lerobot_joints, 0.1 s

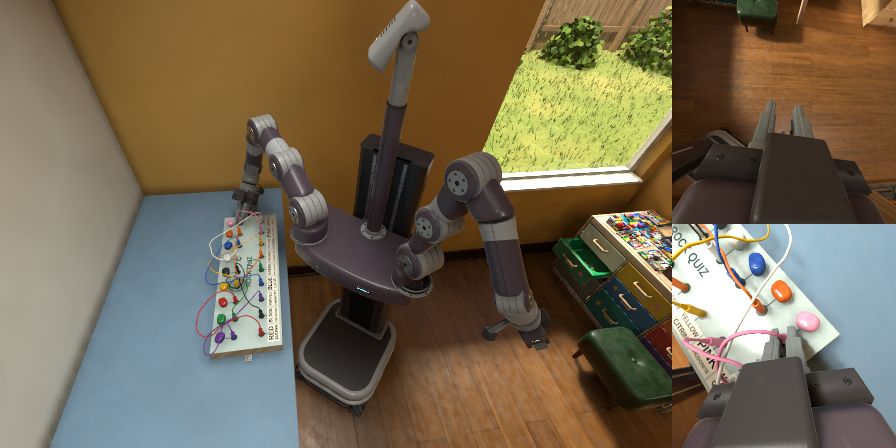R joints 114 55 5 97 -139 -56 23, 28 -552 66, 64 10 -76, 16 -99 0, 11. L joints 62 6 -5 141 114 -35 -66, 110 530 282, -30 55 -78, 87 50 2, 25. Torso joints 666. Base. Camera 712 248 1043, -63 -32 -70, -50 87 5
{"right_j1.pos": 114.3, "right_j2.pos": 54.7, "right_j3.pos": 5.2, "right_j4.pos": 96.6, "right_j5.pos": -139.2, "right_j6.pos": -56.5, "right_j7.pos": 23.4, "right_grip.pos": 12, "left_j1.pos": 61.6, "left_j2.pos": 5.9, "left_j3.pos": -5.4, "left_j4.pos": 140.6, "left_j5.pos": 113.6, "left_j6.pos": -34.9, "left_j7.pos": -66.1, "left_grip.pos": 26, "t1.pos": 665.8, "forward.pos": 0.0, "left.pos": 0.0, "turn_left.pos": 0.0}

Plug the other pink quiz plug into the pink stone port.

{"right_j1.pos": 114.2, "right_j2.pos": 54.8, "right_j3.pos": 5.3, "right_j4.pos": 96.6, "right_j5.pos": -138.8, "right_j6.pos": -55.9, "right_j7.pos": 23.0, "right_grip.pos": 0, "left_j1.pos": 61.6, "left_j2.pos": 5.9, "left_j3.pos": -5.4, "left_j4.pos": 140.6, "left_j5.pos": 113.5, "left_j6.pos": -34.9, "left_j7.pos": -66.0, "left_grip.pos": 26, "t1.pos": 666.0, "forward.pos": 0.0, "left.pos": 0.0, "turn_left.pos": 0.0}
